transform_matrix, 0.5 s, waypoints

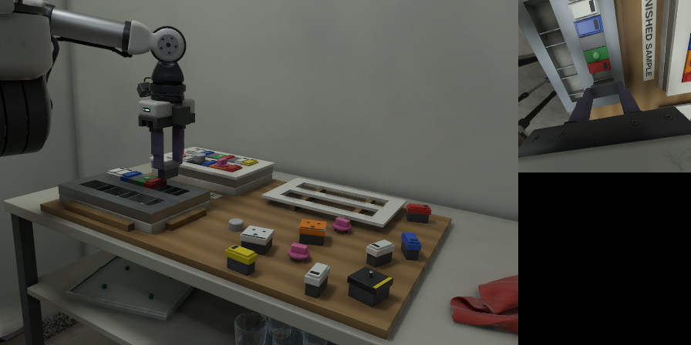R 602 160 114, 0 0 -100, 99 17 0, 44. Base. Camera 70 -532 339, 73 62 -27, 66 -75 5
matrix: -0.165 0.986 -0.002 0.602 0.986 0.165 0.000 0.160 0.000 -0.002 -1.000 0.114; gripper: 0.044
base: 0.000 0.000 0.000

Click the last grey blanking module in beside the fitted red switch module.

matrix: -0.165 0.986 -0.009 0.595 0.986 0.165 0.004 0.169 0.005 -0.008 -1.000 0.107; gripper: 0.034
base: 0.000 0.000 0.001
